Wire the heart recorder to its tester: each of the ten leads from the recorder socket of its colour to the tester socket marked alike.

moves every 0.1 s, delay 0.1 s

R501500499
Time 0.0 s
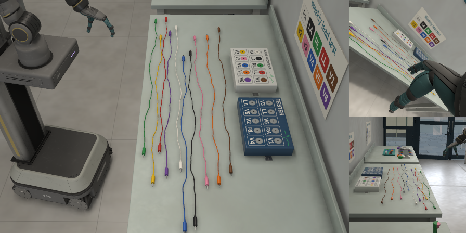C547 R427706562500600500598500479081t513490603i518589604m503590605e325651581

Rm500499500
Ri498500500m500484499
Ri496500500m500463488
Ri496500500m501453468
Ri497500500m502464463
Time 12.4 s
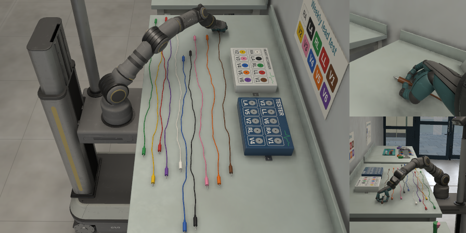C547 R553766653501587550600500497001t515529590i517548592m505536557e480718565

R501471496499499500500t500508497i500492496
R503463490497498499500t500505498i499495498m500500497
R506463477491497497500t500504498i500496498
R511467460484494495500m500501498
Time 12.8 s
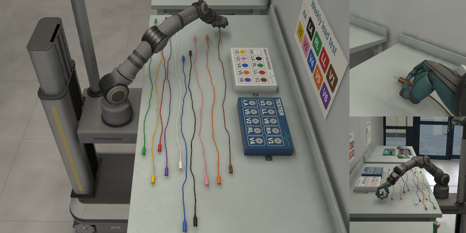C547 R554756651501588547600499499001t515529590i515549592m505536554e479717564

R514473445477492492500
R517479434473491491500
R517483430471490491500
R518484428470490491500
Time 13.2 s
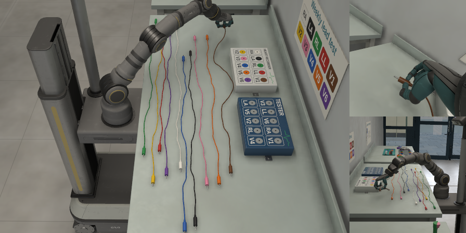C547 R560748628508598519599490511002t515529590i515549592m505537553e477712557

R518485428470490491500t501504498i501495497e494486476
R518485428470490491500
R518486428470490491500i501496498
R518486428470490491500
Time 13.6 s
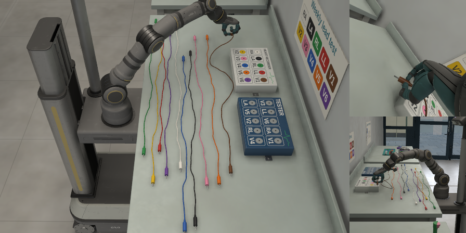C547 R566744604518598487595486527002t515528590i516548592m505537553e475707550

R517487429470490490500
R517487428470491490500
R517487428470491490500
R517487428470491491500
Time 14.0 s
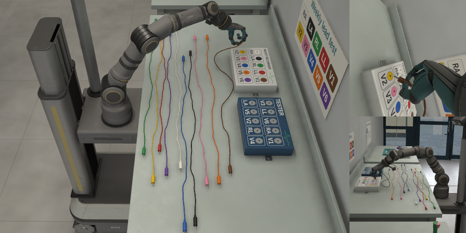C547 R572740584530588462591486540002t515528590i516548592m505537553e470703544

R518489428471490491500
R519491430471490491500
R521495436474491492500
R522501447477493493500
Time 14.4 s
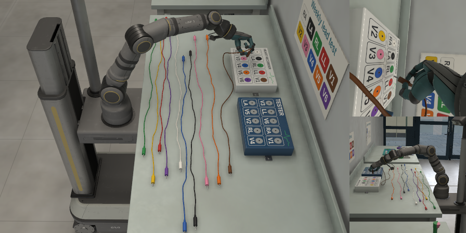C547 R578736560544568441584492553002t515528590i516548592m505537553e466700539

R524508459481494494500
R527515469484495495500
R526518477488496496500
R524517483491496497500
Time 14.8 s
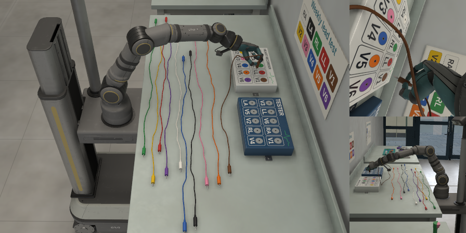C547 R587739548551553432581498559002t515528590i516549592m505537553e469702538

R518513488493497498500
R512508492
R507505495497499499500
hold
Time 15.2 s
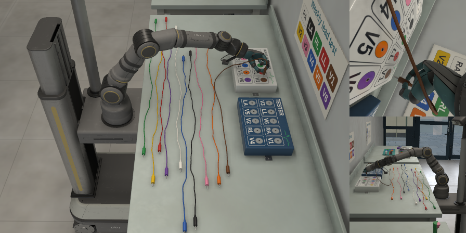C547 R592743545554548430579500561002t515528590i516548592m505537553e473704538

hold
hold
hold
hold
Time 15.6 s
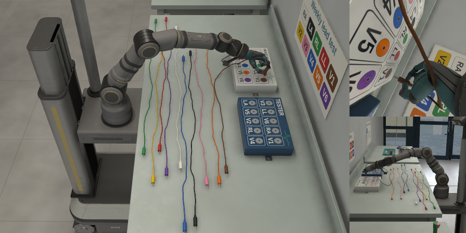C547 R592743545554547430579500561002t515528590i516549592m505537553e473704538

hold
hold
hold
hold
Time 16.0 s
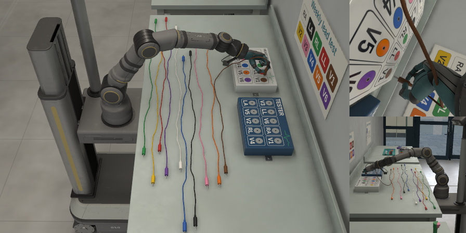C547 R592743545554547430579500561002t515528590i516549592m505537553e473704538

hold
hold
hold
R501503499500500497500e501501498
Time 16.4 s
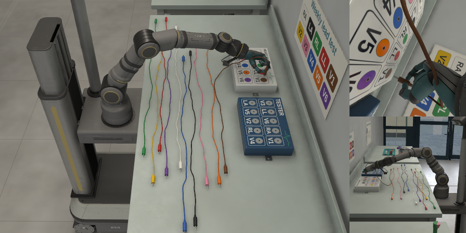C547 R592743545554547430579500561002t515528590i516548592m505537553e473704538

R501507499500500496500
R501509499500500496500
R500509499
R500508500
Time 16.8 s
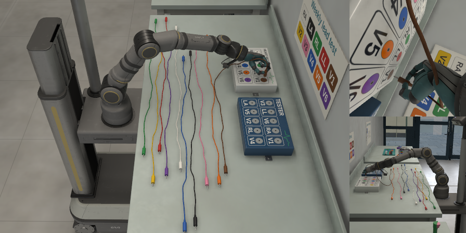C547 R593745545556545430579497561002t515528590i516549592m505537553e474705538

R500508500
R500507500
R500505499
hold
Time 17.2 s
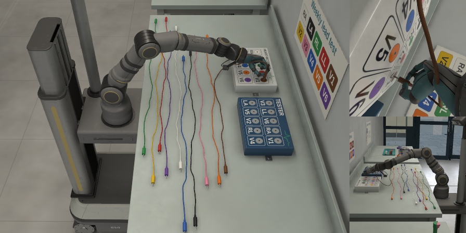C547 R593747545556545430579497561002t515529590i516549592m505537553e474705538

R500502499
Rt501505498i500495497
Rt501506498i500494497
Rt502507497i501493496
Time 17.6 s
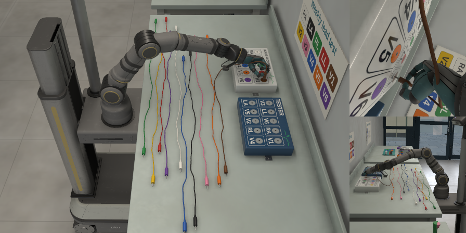C547 R592748545556545430579497561002t515529590i515549592m505537553e474705538

Rt502508497i502492496
Rt502509496i502491495
hold
R501502499t502514492i502486491
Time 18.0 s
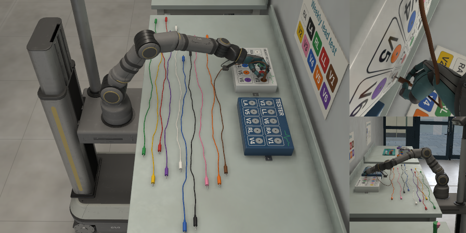C547 R592748545556545430579497561002t515529590i516549592m505537553e474705538

R501505499t503521487i504480485
R501507499t503521486
R500509499t504522486i505479484
R501509500
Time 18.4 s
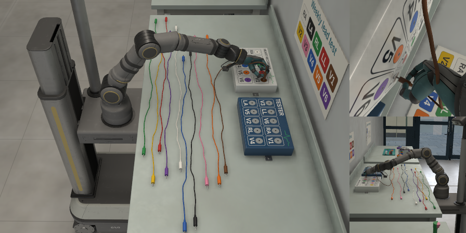C547 R592749545556545430579497561001t515529590i515548592m505537553e474705538

R500509500
R501509500
hold
hold
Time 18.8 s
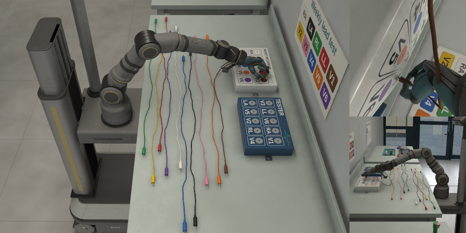C547 R592750545556545430579497561001t514530590i515548592m505537553e475705538

hold
hold
R501503500
R501503500500500500500
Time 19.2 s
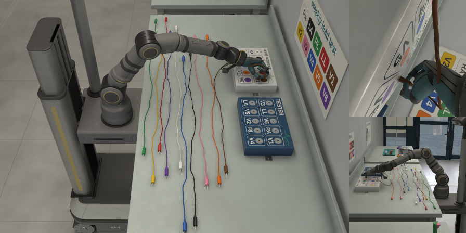C547 R592751545556545430579497561001t514530590i515548592m505537553e475706538

hold
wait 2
R501501500t504517490i504484488
R500499499t501506497i501494497
Rt500499500i500501500
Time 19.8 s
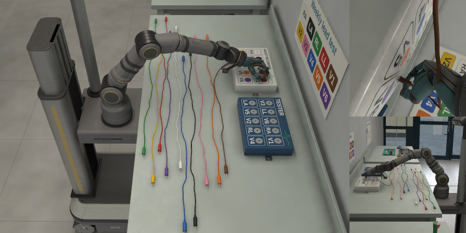C547 R592751545556544430579497561001t514529590i515548592m505537553e475705538

R499497500t500498500
R495490506t500498500i500502500
R489482514t500497500i500502500
R479473525502500501500t500495500i499506499m500500501
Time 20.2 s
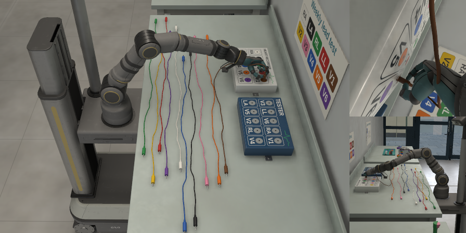C547 R591748546556545430579497561004t514527590i515550592m505537553e473704538

R471471533505501502500t500496500m500499505
R461475541511503504500m500499506
R452482547517506506500i500501500m500499506
R444490552523508508500m500500505
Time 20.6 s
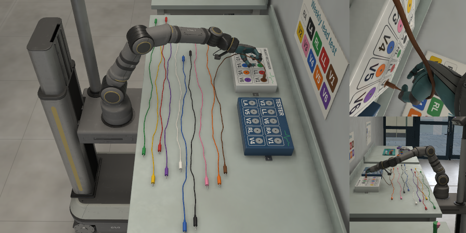C547 R578740561551555434581493558010t514524590i514556592m505536560e465700540

R440495555527510508500
R438498557528511507500
R437500559528511506500
R437501559528511506500
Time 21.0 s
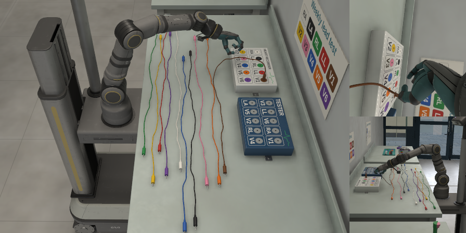C547 R557740580540577450588483544010t514523590i515556592m505536562e455696543

R437501559528510506500
R438501556529510506500
R438501554530509507500
R439501551531508509500
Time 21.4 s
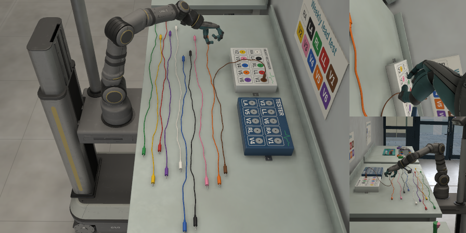C547 R539741596531590470593478530010t514523590i515556592m505536562e447694544

R440502548532507511500
R441502544533506512500
R441502542534505514500
R442503540534504515500
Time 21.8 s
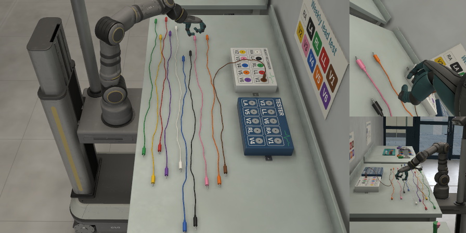C547 R517742614516598507597483514010t514523590i515556592m505536562e438693543

R443504539534504516500
R445507538533504516500
R448512538530505515500
R459524535523504511500
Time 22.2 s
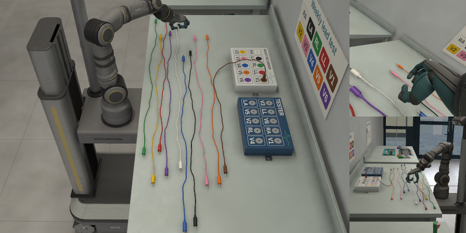C547 R500744626503593537600494507010t514523590i515556592m505536562e429693540

R472534531516503507500
R485537523
R493532516
R498522509
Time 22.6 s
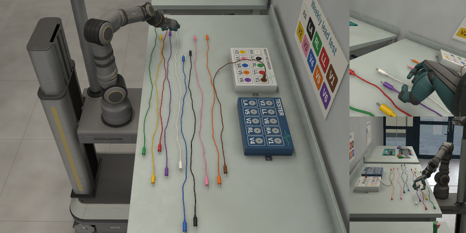C547 R492754636498587550600500504010t514523590i515556592m505536562e431693542

R500514504501500501500
R501507502
R501503500
hold
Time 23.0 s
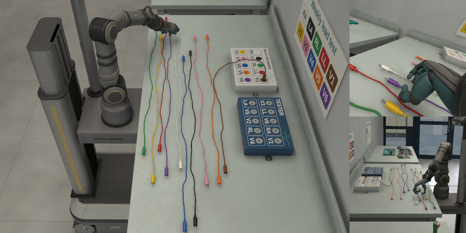C547 R492758637498586550600501503010t514523590i515556592m505536562e434693543

hold
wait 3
R501506507499501500500t501501500i500499500
R501511515499502500500t501504499i501496499m500500499
R501516521499503500500t500501500i500499500m500500501
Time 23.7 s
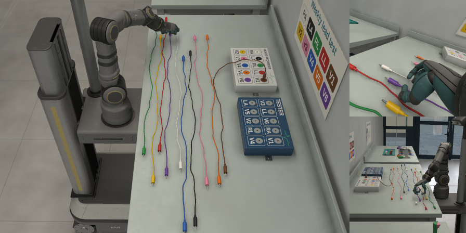C547 R492760639498587549600501503008t514524590i515555591m505536562e438693544

R501517521500503499500t500504499i500496498m500500499
R501516515t500499500i500499500m500500501
R501515509t500502499i500496499m500500499
R501511504t500502501i500497501m500500501
